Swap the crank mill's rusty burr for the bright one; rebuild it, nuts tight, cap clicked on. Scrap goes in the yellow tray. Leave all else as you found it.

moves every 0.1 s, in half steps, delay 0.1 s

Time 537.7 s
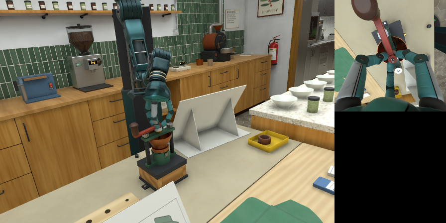C519 R489573436494600499519502598026t500481651i522513652m483510651e473546508

R500474500t500493501i502501500m496502501
R500462500t500497501i499500500
R494460505500502500500i498499500m498501501
R485468512500506500500
R472486521500514500500
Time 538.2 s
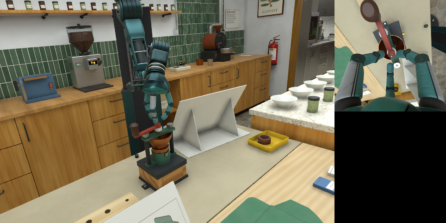C519 R487565437494600498522503598032t500476652i521512652m479512652e474545506

R455510535502520498500
R446532547502528498500
R443548552500534498500
R447554553500536498500
R453556551500538498500
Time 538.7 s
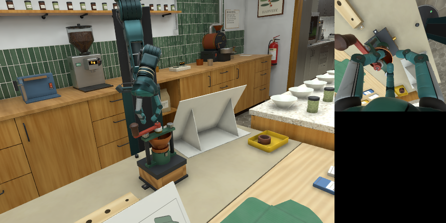C519 R475573448496600500545502589031t500476652i521512652m479512652e467549518

R459556548500538500500
R463558548500538500500
R464558548500538498500
R464558548500538498500
R469558549500538498500
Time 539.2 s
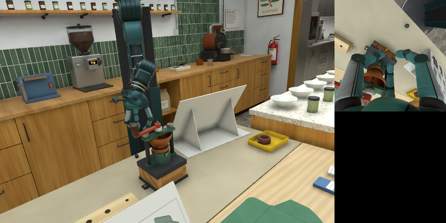C519 R465588461498600501572501569031t500476652i521512652m479512652e462551533

R471560549500538500500
R471564551500538500500
R473568553498538498500
R475572555498536498500
R479574552500532500500
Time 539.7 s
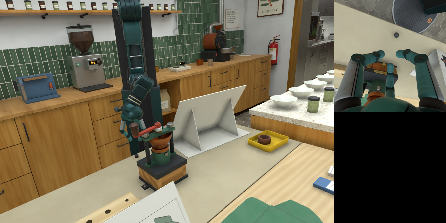C519 R458605474500600500591500541031t500476652i521512652m479512652e458551545

R484564542500526500500
R491550527500518500500
R495532513498510500500
hold
R500504502500500500500
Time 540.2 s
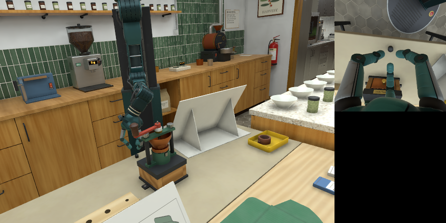C519 R456616480500600500596500528031t500476652i521512652m479512652e458550549

hold
hold
R500514498
R500530498
R500544500
R502550500
